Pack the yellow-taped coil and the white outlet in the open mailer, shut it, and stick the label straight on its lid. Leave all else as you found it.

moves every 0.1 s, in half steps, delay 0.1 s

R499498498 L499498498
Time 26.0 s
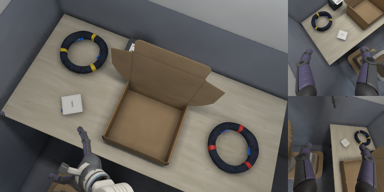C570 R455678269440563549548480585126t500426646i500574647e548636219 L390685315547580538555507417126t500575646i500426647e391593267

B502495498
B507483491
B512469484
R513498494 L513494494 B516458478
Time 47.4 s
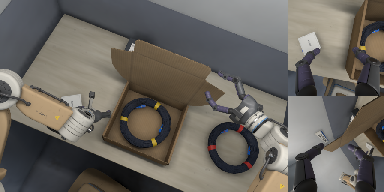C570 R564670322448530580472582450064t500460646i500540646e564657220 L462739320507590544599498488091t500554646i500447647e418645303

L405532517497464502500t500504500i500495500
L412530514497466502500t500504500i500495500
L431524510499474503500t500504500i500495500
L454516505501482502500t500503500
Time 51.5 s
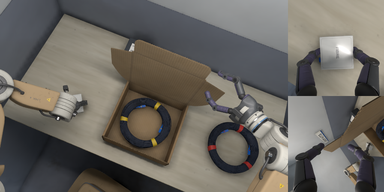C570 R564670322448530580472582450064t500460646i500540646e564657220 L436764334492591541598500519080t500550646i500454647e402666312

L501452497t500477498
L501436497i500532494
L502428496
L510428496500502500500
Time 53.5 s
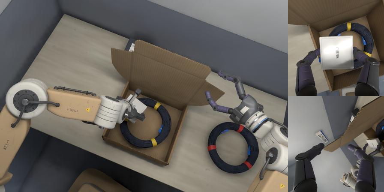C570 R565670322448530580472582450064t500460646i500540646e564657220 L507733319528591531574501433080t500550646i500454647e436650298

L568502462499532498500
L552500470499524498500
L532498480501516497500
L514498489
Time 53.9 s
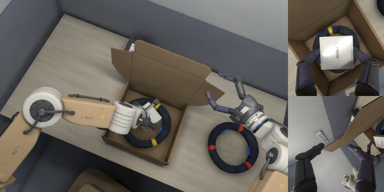C570 R565670322448530580472582450064t500460646i500540646e564657220 L518734313533591526561500421080t500550646i500454647e442652294

L502498496500504500500
hold
hold
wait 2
L493496500
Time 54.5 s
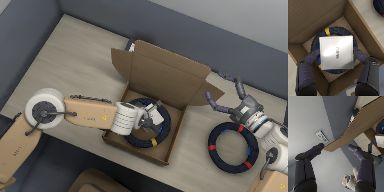C570 R565670322448530580472582450064t500460646i500540646e564657220 L520734312534591525559500419080t500550646i500454647e443653294

hold
hold
hold
L496520500
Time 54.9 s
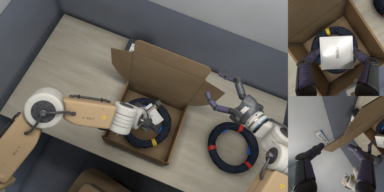C570 R565670322448530580472582450064t500460646i500540646e564657220 L519734313534591525559500419080t500550646i500454647e443652294

L497544502
L497564502
L497574502
L497570502
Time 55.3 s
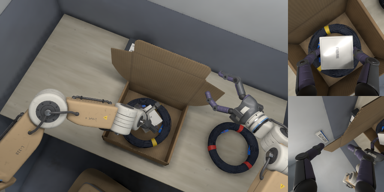C570 R565670322448530580472582450064t500460646i500540646e564657220 L519745313534591524559500419080t500550646i500454647e445661296

L497560502
L496548500
L496540498
L496536498
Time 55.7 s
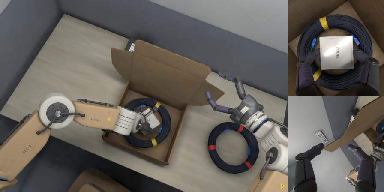C570 R565670322448530580472582450064t500460646i500540646e564657220 L519756314534591525559500419080t500550646i500454647e446667296

L499528498t500483499i500525497
L497516499t500494500i500508500
Lt500501500i500499500
Lt500503500i500497500
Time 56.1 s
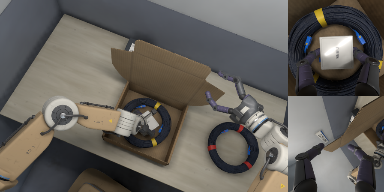C570 R565670322448530580472582450064t500460646i500540646e564657220 L519763314534591525559500419081t500551646i500453647e447672296

Lt500505500i500495500
Lt500505500i500493500
Lt500502500i500492500
Li500493500
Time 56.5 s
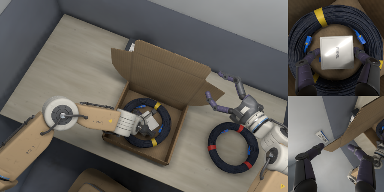C570 R565670322448530580472582450064t500460646i500540646e564657220 L519763314534591525559500419092t500556646i500448647e447671296

Lt500499500
Li500500499
Li500502500
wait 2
R479504508497502499500 L497478499i500501500
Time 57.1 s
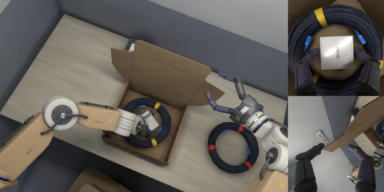C570 R565670322448530580472582450064t500460646i500540646e564657220 L519763314534591525559500419095t500555646i500445647e447672296

R465510524 L497456499
R459514540 L496436498
R462516542 L496422498t500497500i500503500
R468514524509498495500e496524512 L494412501t500493501i500511501
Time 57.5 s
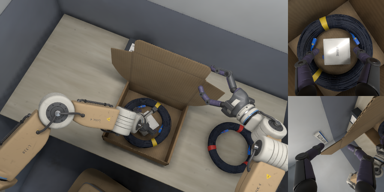C570 R558674330448532579472581449064t500460646i500540646e558659225 L519751314534591525559500419093t500555646i500446647e445663296

R478510502519496488500e536526482 L489412505501500497500t500496500i500505500e481444495
R486506485526494481500 L473420517502502492500t500498500i500503500
R491502475530492479500 L453436531504504483500t500499500i500502500
R490502473530492479500 L439452542504506479500t500498500
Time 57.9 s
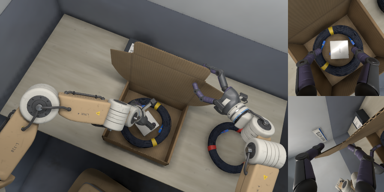C570 R556675329448524582484591463064t500460646i500540646e569667218 L513735318540588526557498418082t500550646i500452647e433652300

R488502472530492479500 L431462548504508476500t500497500i500504500
R488502470531492478500 L426462548504508476500t500496500i500504500
R489502467530492477500 L427462545505506478500t500496500i500504500
R489504467530494477500 L427460545505506478500i500505500
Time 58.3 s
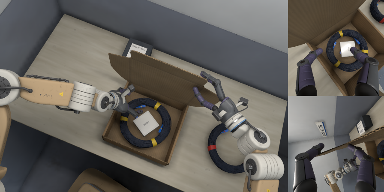C570 R554676324447516583499598481065t500459646i500541646e577674211 L501727327554580526553492415075t500547646i500456647e414651306

R489504467530494477500 L430460543505508478500t500492500
R490506469530496477500i500499501 L429460541505508478500t500492500i500505500
R491506470530496477500i500498501 L429458541505506478500t500496500i500505500
R492506472532498476500 L428458540504506479500t500495500i500505500
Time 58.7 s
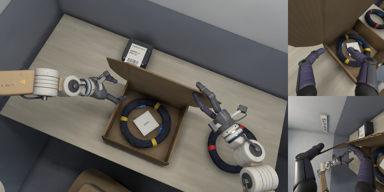C570 R552678317446507584518598503065t500459646i500541647e584683201 L485718338569567526546487412061t500539646i500462647e383657307

R493508474534500475500 L429458537504506479500t500495500i500505500e414524475
R494510475535500476500 L436460533505506481500t500495500i500505500
R496512479535500476500 L442462529504504483500t500490500i500511500
R497518483534502479500 L456472520504504488500t500494499i500509498
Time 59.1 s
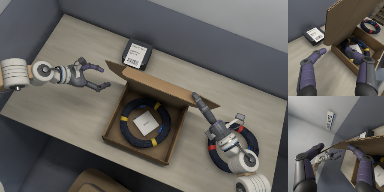C570 R551680312446497584534591525063t500459646i500538647e586689196 L471709345579556524540483410047t500532646i500468647e365662301

R499526487533502482500i500501500 L472480512502502492500t500482495i500525492
R501538494524502485500 L487488506t500497499i500504499
R504550507i500505500 Lt500486496i500518494
R509558518497500499500 Lt500504502i500494503
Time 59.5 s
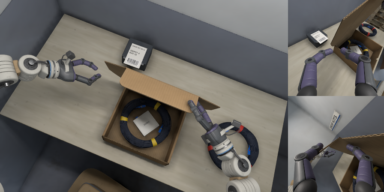C570 R551686311446489583543581539066t500456646i500538647e585696195 L467707347582553524538482409019t500520644i500484643e362664300

R512562528489498505500t500504500 Lt500494499i500508498
R512554530484498505500t500507500 Lt500507503i500490504
R510542524483500503500t500509500 Li500492503
R504506507489500497500t500511500
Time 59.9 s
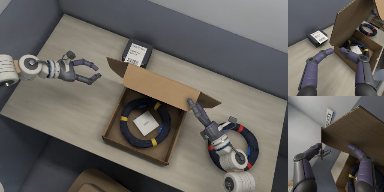C570 R553697318445494584540586532071t500453646i500540647e582697200 L467707347581553524538482409024t500522646i500481646e362664300

R502466487494498490500t500506500i500495500
R501428471497498483500t500511499i500481497
R507414463498496478500t500515497i500473494
R529434459498494471500t500518496i500473492
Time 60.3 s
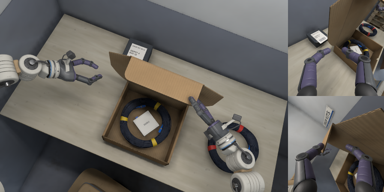C570 R554685313444503583549581531043t500465645i500524644e586687197 L467707347581553524538482409030t500524646i500477647e362664300

R550472462497494464500t500500501i500510503
R566502466497494462500i500518505
R567522471499492463500t500496502i500515504
R555530475499492463500i500505501
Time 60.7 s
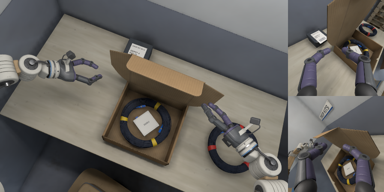C570 R566685306443519580568566532047t500467646i500531646e588675193 L467707347581553524538482409030t500524646i500477647e362664300

R540534480499494463500t500504500i500498500
R529536487497494462500t500507499i500490498
R523538491497494464500t500504500i500496500
R516540492497494464500t500504499i500495499e491472512
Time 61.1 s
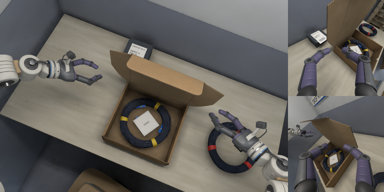C570 R573692304446533577580549535037t500472646i500526646e587671193 L467707347581553524538482409030t500524646i500477647e362664300

R516544492497494462500t500513496i500483495e492470510
R516542492499494463500t500504499i500495499e490474511
R515540493499496468500t500513496i500482494e492482510
R510532494499496475500t500495503i500507504e491486512
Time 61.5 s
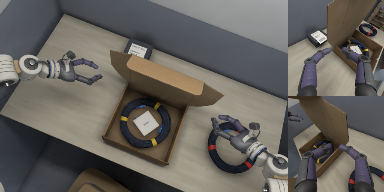C570 R578704303455549574589524538016t500482643i500515643e586664194 L467707347581553524538482409030t500524646i500477647e362664300

R506518494499498484500t500495503i500508504
R502508496499500491500i500511504
hold
Rt500499500
